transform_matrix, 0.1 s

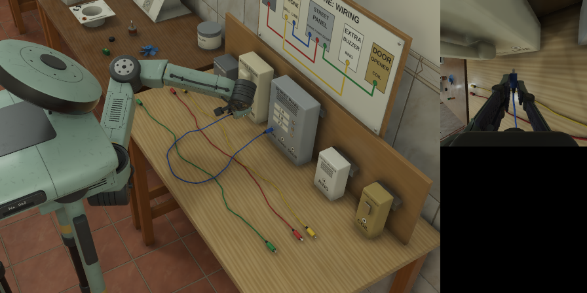R 747 170 74, 25 56 -79, -1 -82 -58, 13. Base. Camera -34 -1025 1236, 38 63 -68, 86 -51 1
matrix: 0.969 -0.007 0.246 0.747 -0.148 -0.817 0.558 0.170 0.197 -0.577 -0.793 0.074; gripper: 0.013
base: 0.000 0.000 0.000

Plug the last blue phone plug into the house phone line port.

matrix: 0.968 -0.009 0.253 0.767 -0.152 -0.818 0.554 0.170 0.202 -0.575 -0.793 0.067; gripper: 0.000
